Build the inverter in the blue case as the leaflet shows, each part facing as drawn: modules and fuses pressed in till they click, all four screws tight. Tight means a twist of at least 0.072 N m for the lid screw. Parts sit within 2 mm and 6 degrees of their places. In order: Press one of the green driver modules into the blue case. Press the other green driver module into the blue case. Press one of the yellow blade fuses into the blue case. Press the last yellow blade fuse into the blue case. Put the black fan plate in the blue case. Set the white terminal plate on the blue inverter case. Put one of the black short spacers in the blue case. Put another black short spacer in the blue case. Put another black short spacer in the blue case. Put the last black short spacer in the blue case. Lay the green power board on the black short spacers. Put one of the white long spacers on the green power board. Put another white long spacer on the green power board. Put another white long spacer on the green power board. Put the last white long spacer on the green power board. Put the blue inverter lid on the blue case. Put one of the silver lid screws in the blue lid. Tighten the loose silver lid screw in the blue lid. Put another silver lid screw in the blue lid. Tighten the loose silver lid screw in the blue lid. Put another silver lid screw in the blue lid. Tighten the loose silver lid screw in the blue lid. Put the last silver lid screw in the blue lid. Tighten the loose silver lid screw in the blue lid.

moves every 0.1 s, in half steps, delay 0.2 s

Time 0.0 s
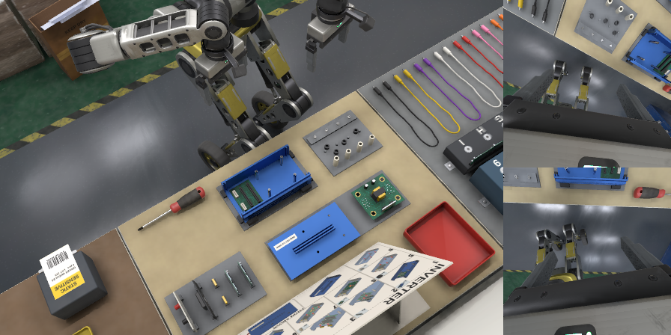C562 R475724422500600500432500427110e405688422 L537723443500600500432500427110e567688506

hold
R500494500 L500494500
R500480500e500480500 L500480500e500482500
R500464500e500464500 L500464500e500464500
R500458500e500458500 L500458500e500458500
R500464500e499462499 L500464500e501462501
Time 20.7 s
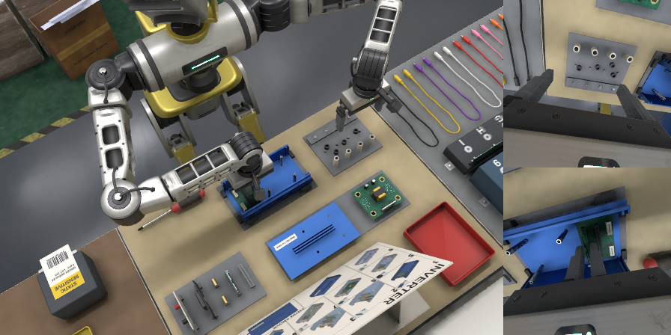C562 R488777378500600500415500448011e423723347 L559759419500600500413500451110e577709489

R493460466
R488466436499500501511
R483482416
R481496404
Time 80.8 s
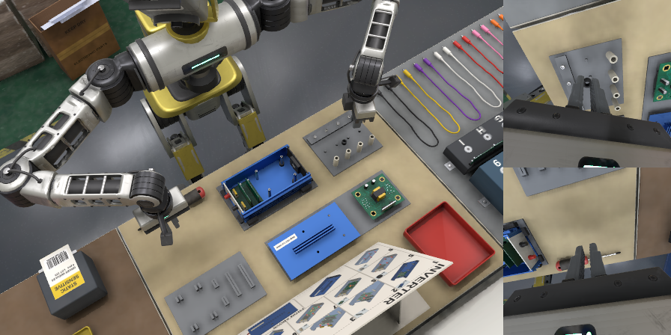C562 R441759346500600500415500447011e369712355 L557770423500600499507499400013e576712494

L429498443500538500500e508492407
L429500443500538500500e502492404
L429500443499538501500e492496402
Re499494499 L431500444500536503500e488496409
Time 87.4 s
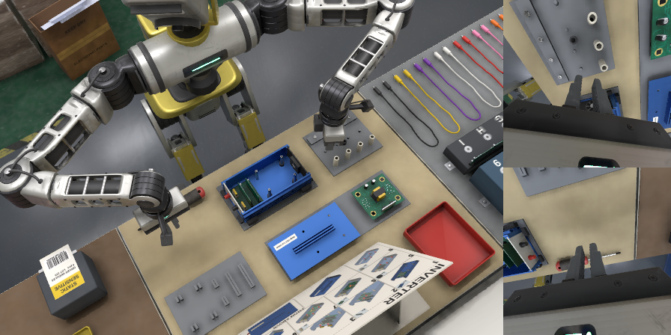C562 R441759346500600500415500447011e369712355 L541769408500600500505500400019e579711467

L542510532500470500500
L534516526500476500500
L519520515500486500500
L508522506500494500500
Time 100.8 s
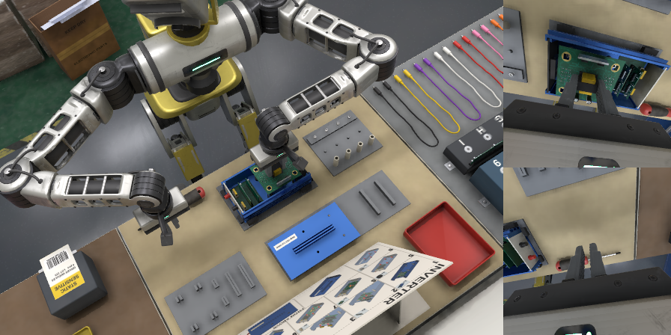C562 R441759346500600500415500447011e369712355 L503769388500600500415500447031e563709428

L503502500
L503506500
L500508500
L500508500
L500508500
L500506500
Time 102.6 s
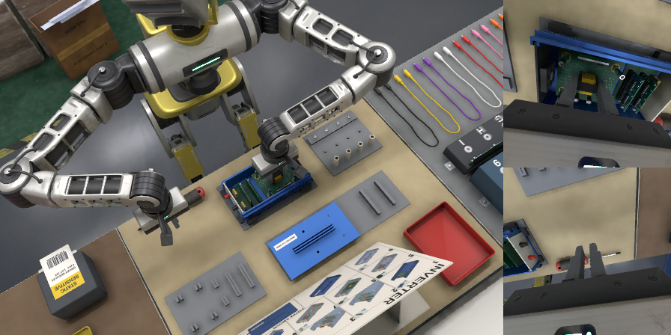C562 R441759346500600500415500447011e369712355 L504779388500600500415500447031e563715427

hold
L500502500500500500514
L500502500500500500509
hold
hold
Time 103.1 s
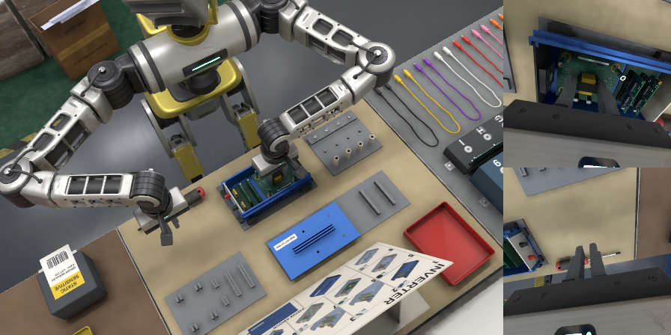C562 R441759346500600500415500447011e369712355 L504780388500600500415500447045e563715427

L500490500
L500474500
L510458502
L525448507500498500500
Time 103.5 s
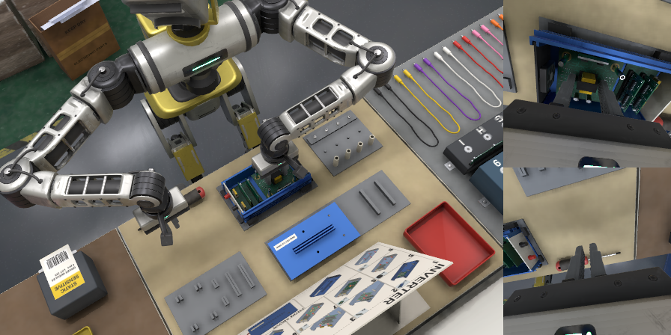C562 R441759346500600500415500447011e369712355 L504778388500600500415500447040e563715427

L549456515500496500482
L574480522500494500500
L588498526500494500500
L591504526500494500500
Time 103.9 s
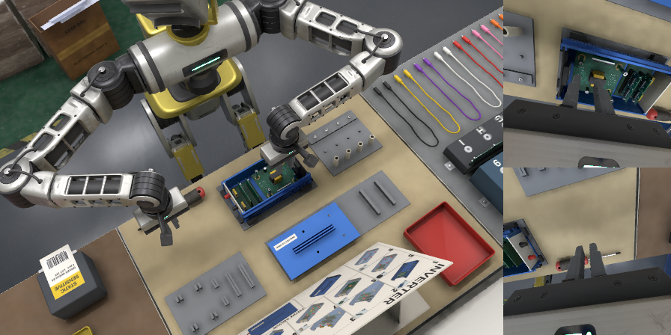C562 R441759346500600500415500447011e369712355 L511769390500600500416500446022e567710433

L591504526500494500500
L589502527500494500500e522498575
L581504524501494499500e518498567
L566506519501494499500e510502550
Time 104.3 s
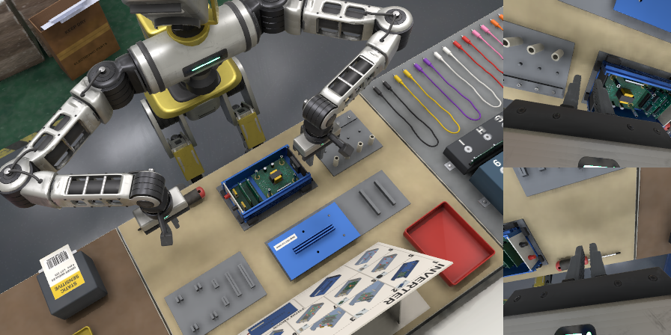C562 R441759346500600500415500447011e369712355 L531770396499600499419499442022e575711451

L545512514e505504533
L524516505500498500500
L510514502
hold
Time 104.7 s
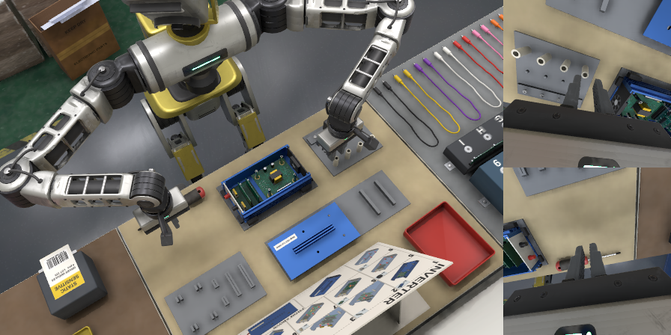C562 R441759346500600500415500447011e369712355 L544772400500600500421500439022e578711462

hold
hold
L499510499
L500520500
L500526500
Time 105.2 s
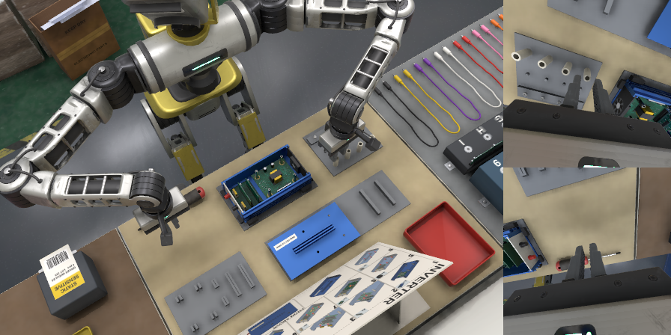C562 R441759346500600500415500447011e369712355 L545773400500600500421500439022e578712463

L500526500
L500522500
L500514500
hold
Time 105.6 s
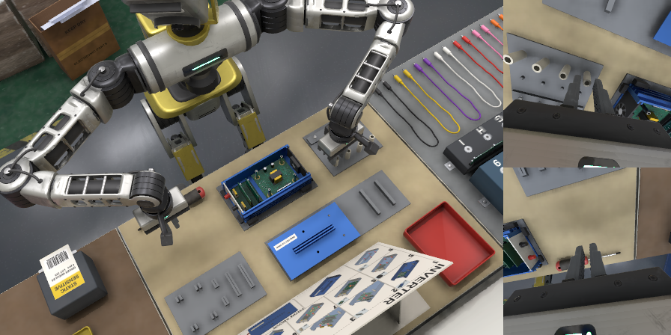C562 R441759346500600500415500447011e369712355 L545778400500600500421500439022e578714463

hold
L500500500500500500478
hold
hold
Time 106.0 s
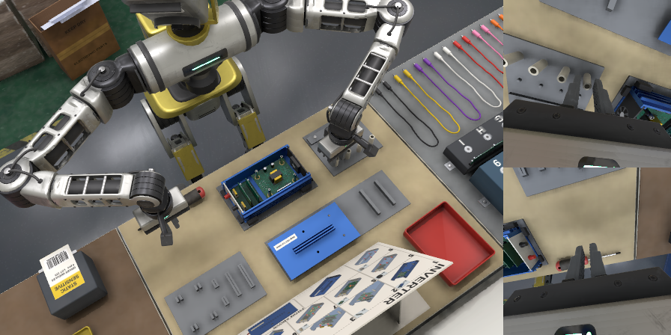C562 R441759346500600500415500447011e369712355 L545780400500600500421500439022e578715463

hold
L500496500
L500482500
L500464500
L499448501
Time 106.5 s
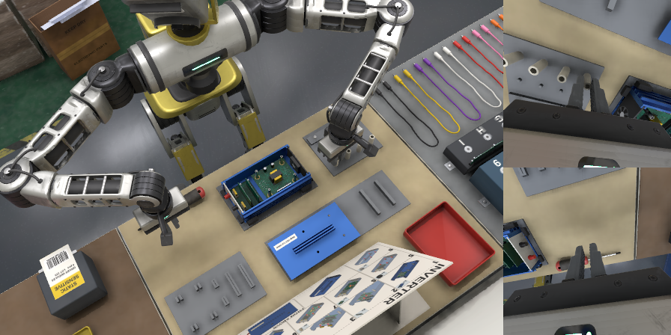C562 R441759346500600500415500447011e369712355 L545779400500600500421500439013e578715463

L493440501
L467446500
L439462498501498499500
L419480500e491482451
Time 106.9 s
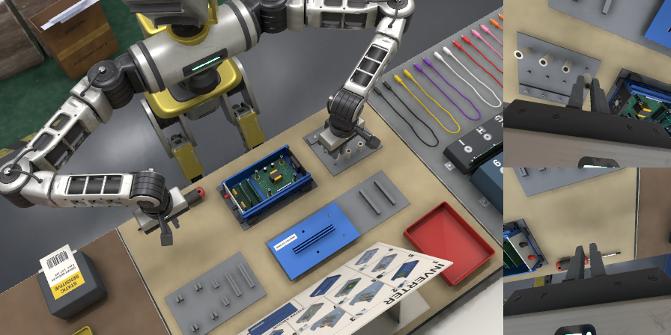C562 R441759346500600500415500447011e369712355 L544769400500600500421500439013e578711463

L408494499500498500500e486482443
L406500501e479492432
L411500500501496501500e475494431
L422500500
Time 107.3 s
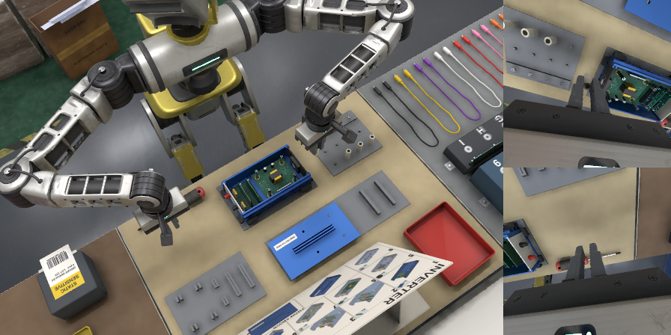C562 R441759346500600500415500447011e369712355 L528764400501600500422500438013e576707453

L436502501
L459506499499500501500
L479512500
hold
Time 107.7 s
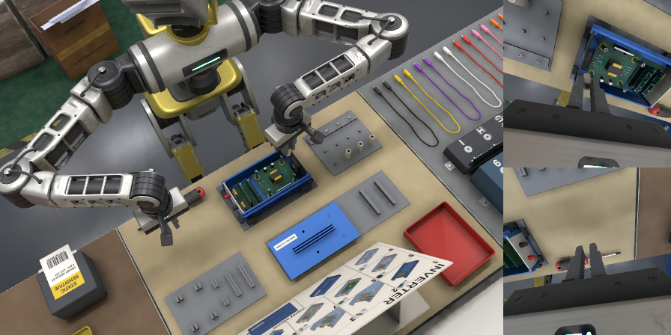C562 R441759346500600500415500447011e369712355 L510764400501600501423501436013e570706439

hold
L500500500
hold
hold
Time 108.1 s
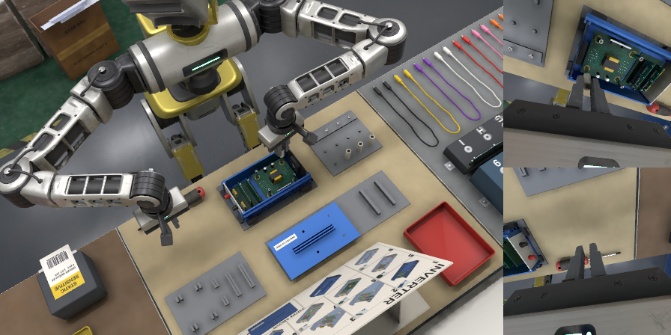C562 R441759346500600500415500447011e369712355 L508765400500600500423500436013e569707437

L500504500
L500506500
L500508500499500499500
L500510500
L500510500
L500508500
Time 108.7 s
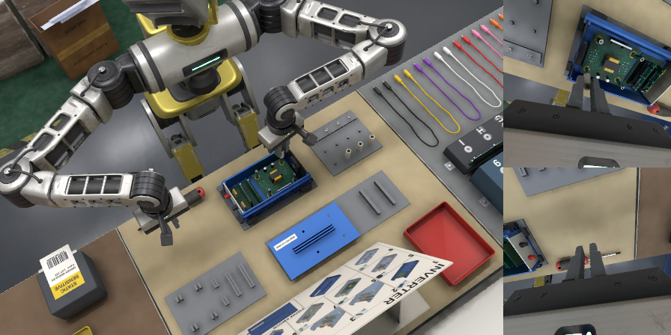C562 R441759346500600500415500447011e369712355 L508766400500600500423500436013e569707437

hold
hold
hold
L500514500
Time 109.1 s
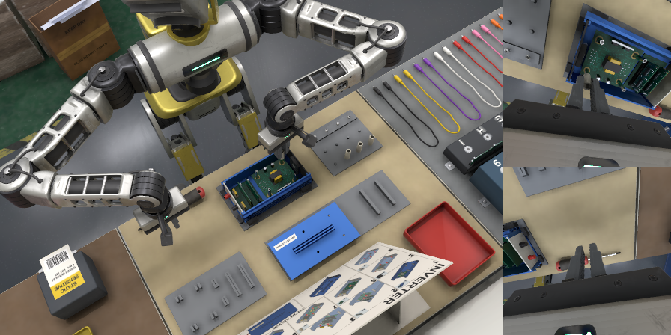C562 R441759346500600500415500447011e369712355 L508768400501600499423500436013e569708437

L500528500
L500532500
L500528500
L500520500
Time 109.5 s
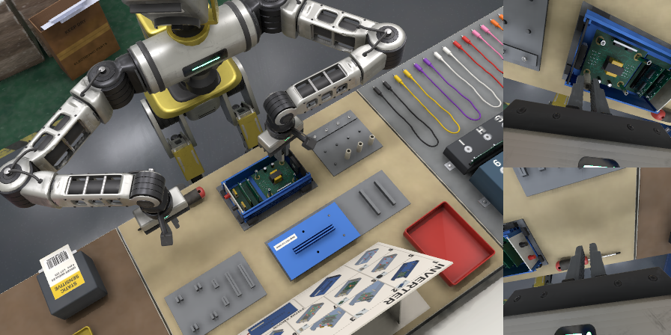C562 R441759346500600500415500447011e369712355 L508772400501600500423500436013e569710437

L500514500
L500508500
hold
hold
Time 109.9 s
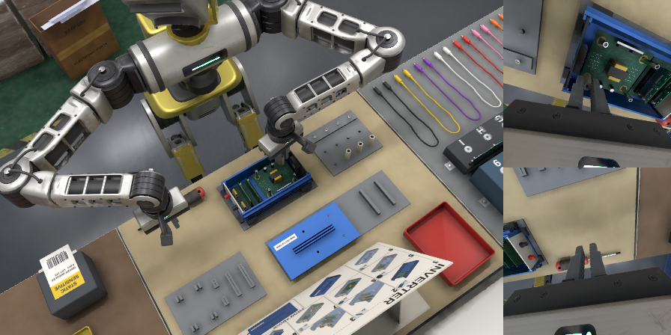C562 R441759346500600500415500447011e369712355 L508776400501600499423500436013e569713436

L500502500500498500515
L500502500500498500506
L500502500
hold
L500490500
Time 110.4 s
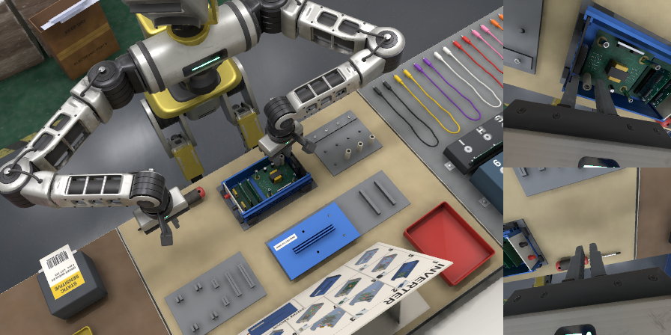C562 R441759346500600500415500447011e369712355 L508776400501600500424500436022e569713436

L501472499
L517460501500504500500
L542460505500508500500
L567472509500510500500
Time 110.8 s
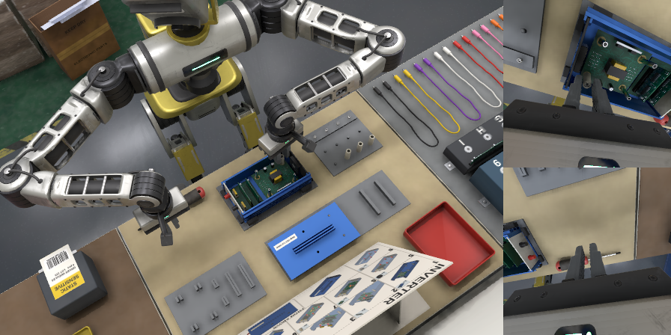C562 R441759346500600500415500447011e369712355 L508773400501600499424500436019e569711437

L584492510501512501500
L593504510500514500500
L596506511500514500500
L594506512501514499500e515498573
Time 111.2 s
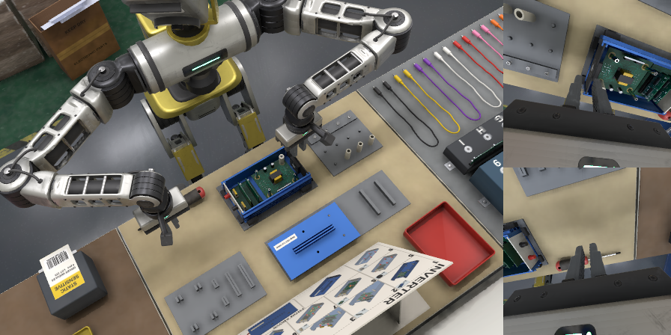C562 R441759346500600500415500447011e369712355 L521768401500600499419500441019e575709450

L593506510501514499500
L583508509500514500500
L569510508500512500500
L548512505500508497500
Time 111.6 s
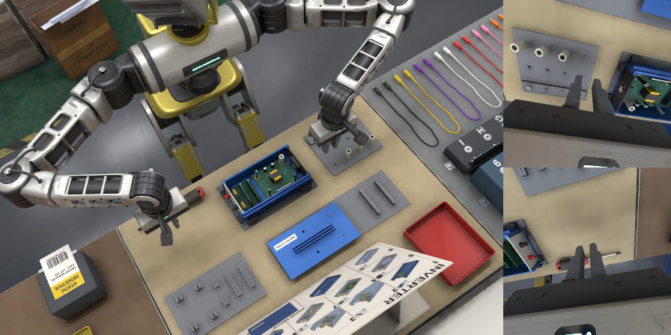C562 R441759346500600500415500447011e369712355 L542769404500600500413500450019e579710466

L524516503
L508516500
L503508500500500500500
L500502500
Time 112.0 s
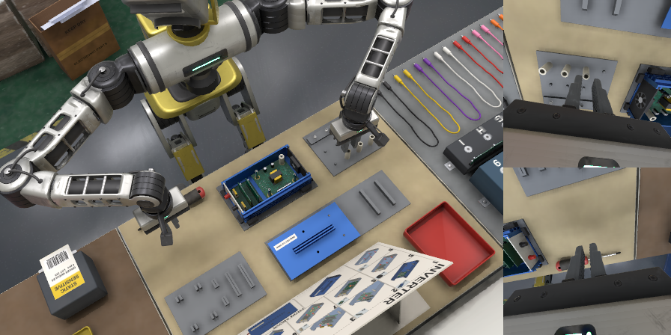C562 R441759346500600500415500447011e369712355 L553772405500600500410500456019e579712472

hold
hold
L500510500
L500520500
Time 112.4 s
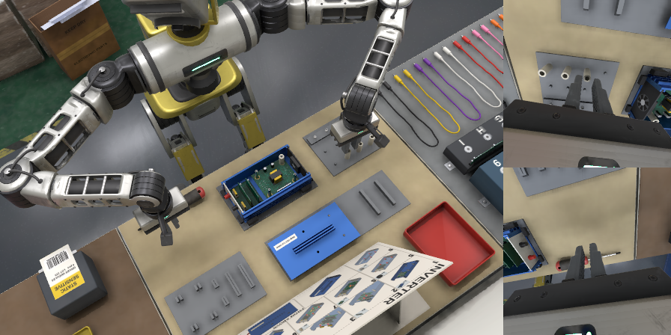C562 R441759346500600500415500447011e369712355 L553773405500600500410500456019e579712472

L500526500
L500526500
L500520500
L499512501
